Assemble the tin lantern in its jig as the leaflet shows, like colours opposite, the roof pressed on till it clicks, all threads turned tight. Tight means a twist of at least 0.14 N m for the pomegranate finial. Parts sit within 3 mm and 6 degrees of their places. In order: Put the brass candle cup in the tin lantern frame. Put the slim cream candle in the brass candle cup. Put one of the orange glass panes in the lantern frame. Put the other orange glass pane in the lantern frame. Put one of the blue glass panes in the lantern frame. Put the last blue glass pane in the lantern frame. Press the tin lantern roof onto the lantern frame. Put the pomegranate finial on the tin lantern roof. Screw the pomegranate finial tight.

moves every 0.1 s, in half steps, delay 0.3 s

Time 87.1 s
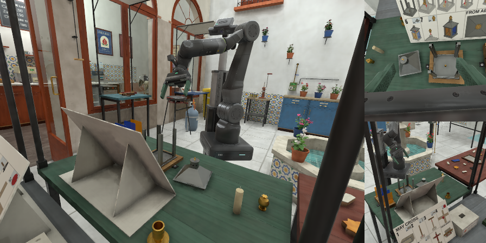C515 R490522437483573434413519544110e583440496

hold
R504500491502498500500
R509502475506494501460
R516508448509486504460
R526514419515478505471
R536520401519474506500
R539522395521472506500
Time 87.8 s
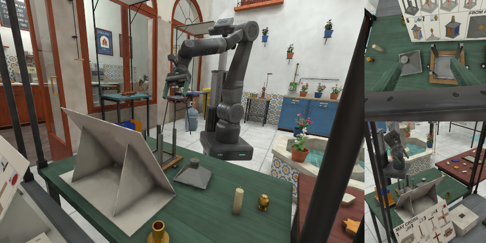C515 R491523433484575436411517542078e582440496

R539524395521470506500
R539526395521470508500
R539524394521470508500
R538522389521470506500
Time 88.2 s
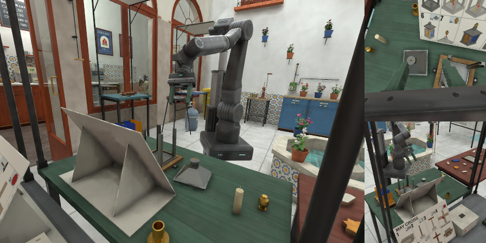C515 R498527412493583445404508525060e574439493

R532522388521470506500
R525520391521470506500
R519520394521472506500
R511520392521472506500
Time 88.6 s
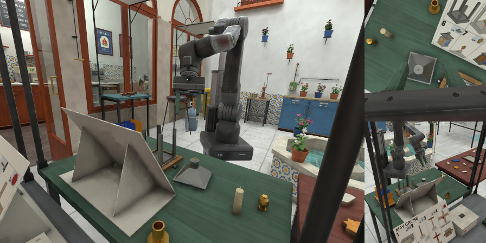C515 R506533388499591459400500503060e564440478

R503522393521470506500
R496526395519470508500
R485536399519470508500
R474548405521470506500
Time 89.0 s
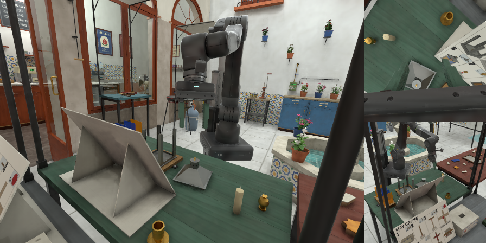C515 R509537364502597476402497481060e557447455

R463562417521472506500
R456572432521472508500
R453580448517474507500
R450588462513480505500
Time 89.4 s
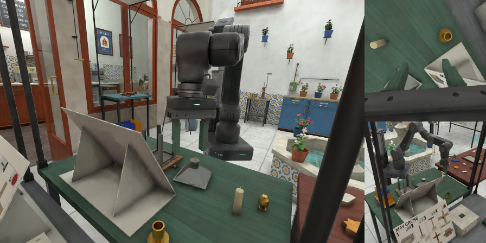C515 R505547342500600493409497459060e550463428

R454584477507488503500
R462574486504494503500
R475552493
R486530497
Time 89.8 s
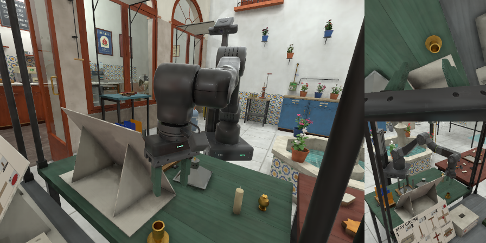C515 R494565331497600505417500444060e543485408

R494510499
R500502502
hold
hold
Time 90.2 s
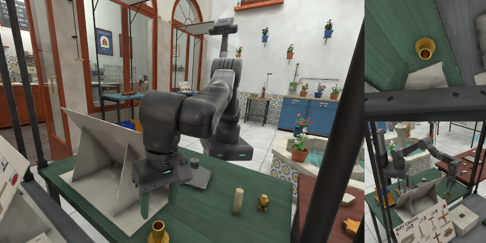C515 R489575329496600506418500442060e539495403

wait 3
R502496502
hold
R504496503
hold
hold
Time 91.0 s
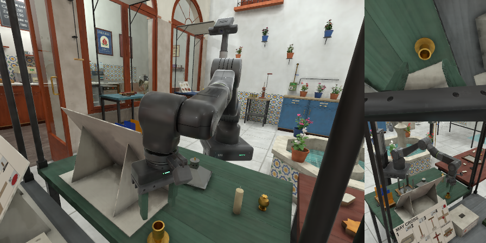C515 R489575329496600506418500442060e539495403

R501504504
R501512504
R500526502
R500538502
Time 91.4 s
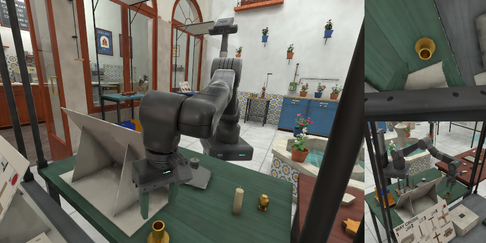C515 R489575329496600506418500442060e539495403

R502544502
R502542502
R502538502
R502530502498500500460
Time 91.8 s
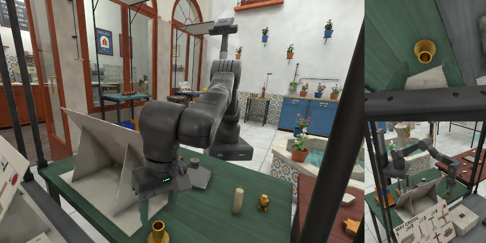C515 R489581330496600506418500442060e538497402

R502518502498500500460
R502510502500500500460
hold
R502500502500500500460
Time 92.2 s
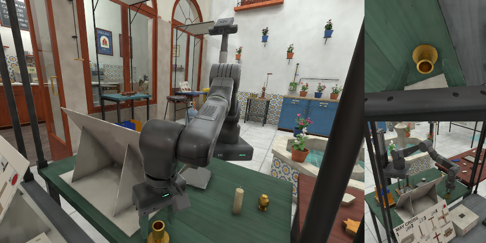C515 R489590330496600506418500442060e538500401

R502498502500500500471
hold
hold
hold
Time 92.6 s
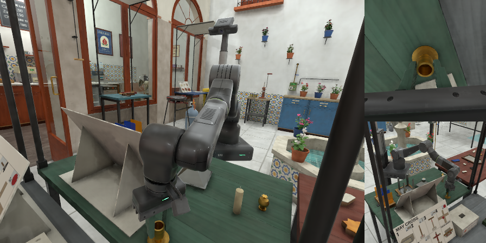C515 R489591330496600506418500442029e537501400

hold
R502490502
R504478503
R508454502
R513430505500498500500
R526408513500494500500
R540398524500492500500
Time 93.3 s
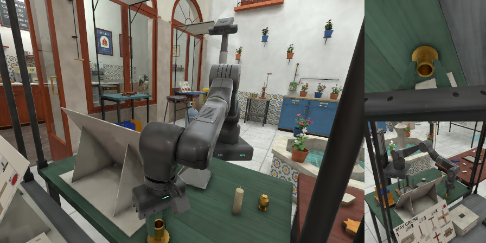C515 R489590330496600506418500442028e538500401

R550402544500492500500
R552414567500490500500
R544426588500490500500
R533436600500490500500
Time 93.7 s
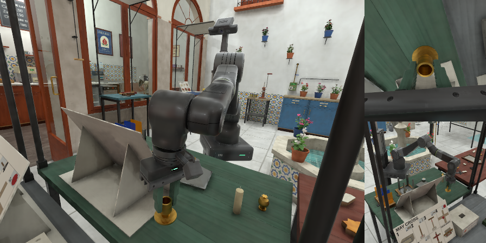C515 R494572332496600506421500439028e542488406

R522446608500490500500
R508452614502490500500
R494456617502490498500
R483458617502490498500
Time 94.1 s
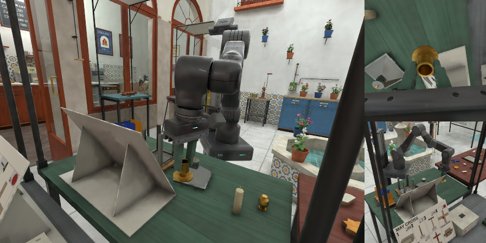C515 R504556350495600505425499434028e549467423

R473458615500490500500
R466460614500492500500
R460462612502492500500
R454466609502490500500
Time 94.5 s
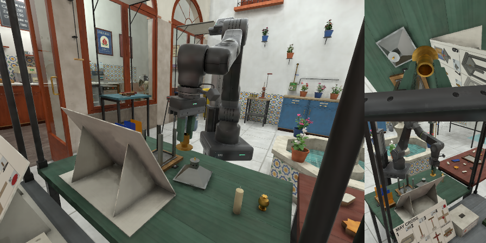C515 R503546374495600505431500428028e553453443

R448472608502490500500
R442480609502490500500
R441496605502490500500
R442514597500492500500
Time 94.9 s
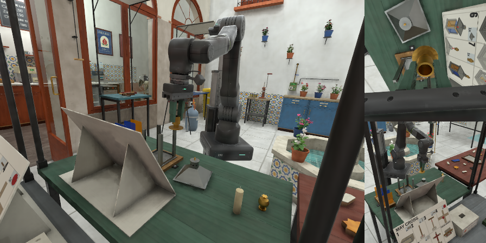C515 R494538398495600504436500423028e554445460

R453532576500492502500
R465542554
R482536531502498500500
R493522515
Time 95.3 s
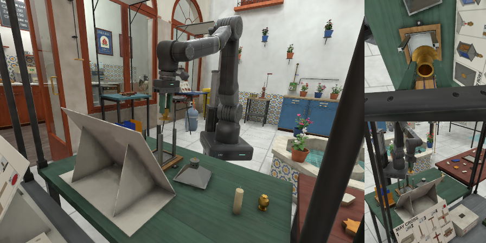C515 R482538420495600504442500419028e553443470

R499508506
hold
hold
hold
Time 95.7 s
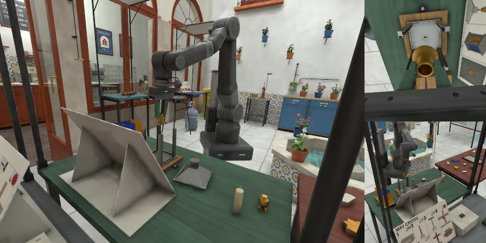C515 R477545428495600504444500417028e550444470

hold
R502500500
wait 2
R502498500
hold
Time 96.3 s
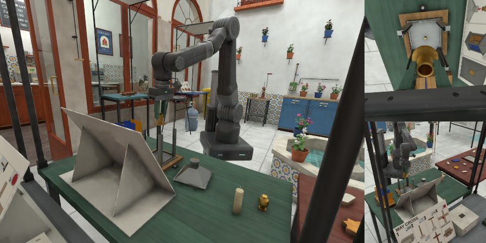C515 R477546429494600504444500417028e549444470

hold
R502508500
R502522500
R500548498500500502500
R500570498
R502586500
R502594500
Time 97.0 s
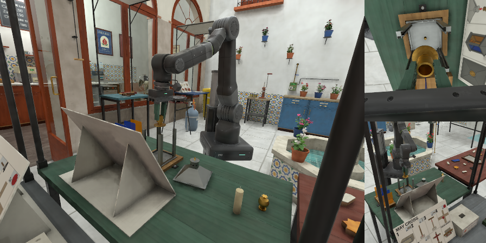C515 R477548428495600504444500417028e548444469

R502592500
R502586500
R504568503
R504550503
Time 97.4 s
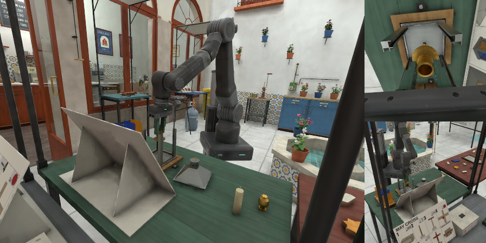C515 R476566428494600504444500417028e541448462

R502534500
R502526500
R502518500
R502512500
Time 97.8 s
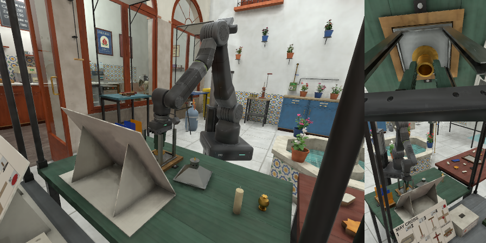C515 R476582428494600504444500417028e533454454

hold
hold
hold
R502502500500500500516
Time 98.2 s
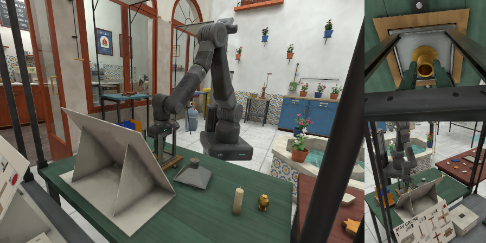C515 R476587428494600504444500417029e531456452

R502500500
hold
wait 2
R502498502
hold
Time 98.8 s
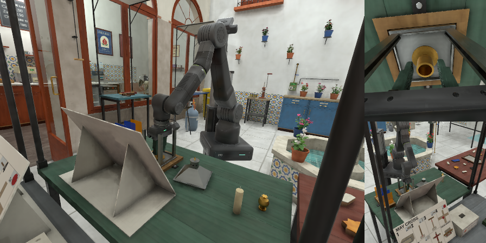C515 R476587428494600504444500417044e531456452

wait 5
R502486500
R502470500
R502446500
R502426500
R502414500
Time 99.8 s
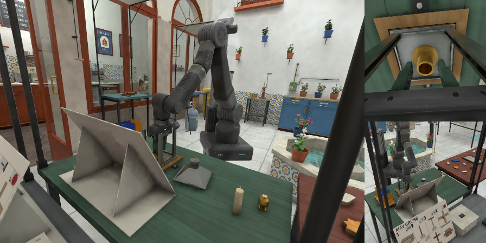C515 R476586428494600504444500417044e531455452

R507410497498502498505
R520410483493506495500
R537414468488512489500
R561430447481518484500
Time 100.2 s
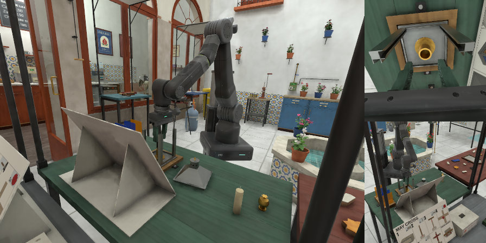C515 R477569428494600504443500418044e539450459

R579450430475522481500
R589474420476522479500
R592492416476522479500
R592504414473524481500
